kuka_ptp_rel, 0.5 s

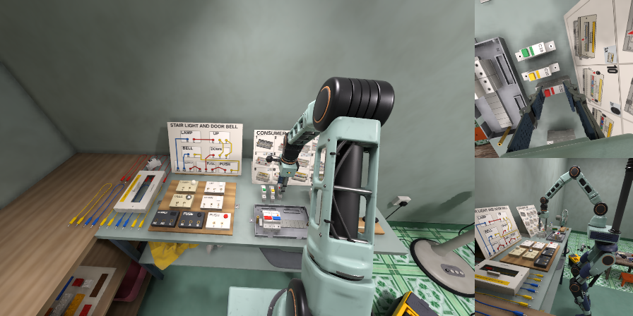R joints 9 39 4 101 -4 40 -93, 534 -58 60, 1 0 -100, 100 -1 1, 44. Torso joints 350. Base. Camera 5 139 696, 76 4 -65, 5 -100 0

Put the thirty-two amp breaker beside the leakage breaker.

PTP_REL {A1 0.41, A2 -1.81, A3 0.18, A4 0.90, A5 0.05, A6 0.88, A7 -0.28}
GRIP(32.9)
